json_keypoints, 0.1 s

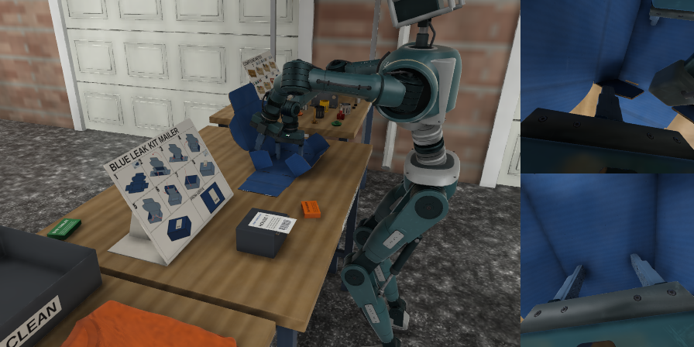R 471 -17 15, 0 1 -100, 100 -1 0, 82. L 550 116 103, 36 -2 -93, -93 4 -36, 0. Base. Camera -22 1470 666, 35 -84 -42, -92 -38 -1
{"right": {"points": [470.4, -18.4, 134.8, 419.4, -16.8, 14.7, 521.7, -17.6, 14.8]}, "left": {"points": [507.4, 118.5, 215.2, 541.1, 116.5, 99.6, 559.8, 115.8, 106.8]}, "base": [0.0, 0.0, 0.000]}

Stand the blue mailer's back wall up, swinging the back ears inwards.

{"right": {"points": [468.6, -21.3, 119.8, 417.4, -20.7, -0.3, 520.6, -21.2, 0.0]}, "left": {"points": [482.1, 118.9, 205.9, 519.0, 117.1, 91.3, 537.5, 116.4, 98.9]}}
